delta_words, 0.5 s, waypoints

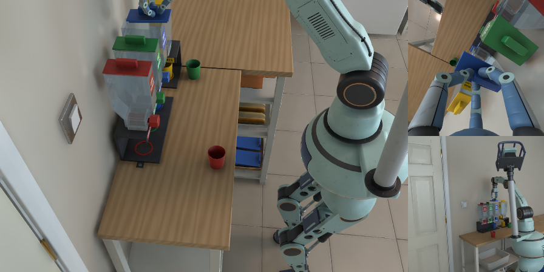R -143 642 1009, -1 100 -1, -100 -1 10, 11, tips 0 -12 145, 12 7 146, -12 7 146. Base. Camera 1878, -1 76 64, 100 1 0

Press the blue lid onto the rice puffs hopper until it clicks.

R left 26 down 19 away 21 tipaway 0 close 11t500513493i476490485m524491485 B500500500
